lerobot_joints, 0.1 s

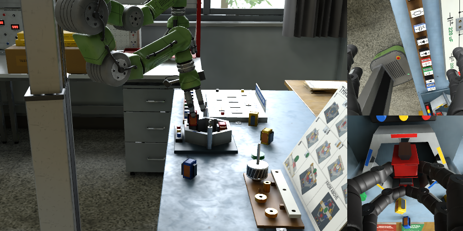R joints -39 -33 49 88 130 114 100, 374 -23 112, 26 -5 -96, 18 98 0, 27, tips 18 -21 146, 18 22 146, -18 5 140, -18 -5 140. L joints 38 -22 83 54 117 151 -130, 390 442 241, 0 0 -100, 88 -48 0, 126, tips 18 74 147, 18 -74 147, -18 -74 147, -18 74 147. Torso joints 804. Base. Camera 50 -1366 574, 16 93 -33, 98 -17 0
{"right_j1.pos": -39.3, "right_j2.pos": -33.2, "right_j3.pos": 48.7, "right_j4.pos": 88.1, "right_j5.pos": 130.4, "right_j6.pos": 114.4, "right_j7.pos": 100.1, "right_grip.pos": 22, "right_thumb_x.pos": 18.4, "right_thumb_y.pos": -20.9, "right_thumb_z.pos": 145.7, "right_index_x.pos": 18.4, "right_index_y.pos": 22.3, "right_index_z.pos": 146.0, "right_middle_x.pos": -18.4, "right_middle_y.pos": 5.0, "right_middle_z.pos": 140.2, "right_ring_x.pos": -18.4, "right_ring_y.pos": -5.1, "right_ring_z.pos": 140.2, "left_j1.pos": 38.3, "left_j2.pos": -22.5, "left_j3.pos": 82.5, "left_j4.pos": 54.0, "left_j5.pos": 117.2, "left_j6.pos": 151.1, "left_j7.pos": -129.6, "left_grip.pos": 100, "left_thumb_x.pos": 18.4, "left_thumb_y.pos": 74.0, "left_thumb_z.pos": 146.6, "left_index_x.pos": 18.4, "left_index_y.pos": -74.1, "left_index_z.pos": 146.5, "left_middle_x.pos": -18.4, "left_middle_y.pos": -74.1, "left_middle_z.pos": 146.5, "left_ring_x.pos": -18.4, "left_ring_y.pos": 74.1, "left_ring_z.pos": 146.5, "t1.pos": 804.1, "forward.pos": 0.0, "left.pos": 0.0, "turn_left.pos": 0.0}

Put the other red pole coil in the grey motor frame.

{"right_j1.pos": -39.4, "right_j2.pos": -33.2, "right_j3.pos": 48.3, "right_j4.pos": 88.2, "right_j5.pos": 130.7, "right_j6.pos": 113.9, "right_j7.pos": 100.5, "right_grip.pos": 10, "right_thumb_x.pos": 18.4, "right_thumb_y.pos": 7.3, "right_thumb_z.pos": 132.8, "right_index_x.pos": 18.4, "right_index_y.pos": -18.1, "right_index_z.pos": 124.9, "right_middle_x.pos": -18.4, "right_middle_y.pos": -14.8, "right_middle_z.pos": 128.6, "right_ring_x.pos": -18.4, "right_ring_y.pos": 14.7, "right_ring_z.pos": 128.6, "left_j1.pos": 38.3, "left_j2.pos": -22.5, "left_j3.pos": 82.5, "left_j4.pos": 54.0, "left_j5.pos": 117.2, "left_j6.pos": 151.1, "left_j7.pos": -129.6, "left_grip.pos": 100, "left_thumb_x.pos": 18.4, "left_thumb_y.pos": 74.0, "left_thumb_z.pos": 146.6, "left_index_x.pos": 18.4, "left_index_y.pos": -74.1, "left_index_z.pos": 146.5, "left_middle_x.pos": -18.4, "left_middle_y.pos": -74.1, "left_middle_z.pos": 146.5, "left_ring_x.pos": -18.4, "left_ring_y.pos": 74.1, "left_ring_z.pos": 146.5, "t1.pos": 804.2, "forward.pos": -0.1, "left.pos": -0.2, "turn_left.pos": 0.0}
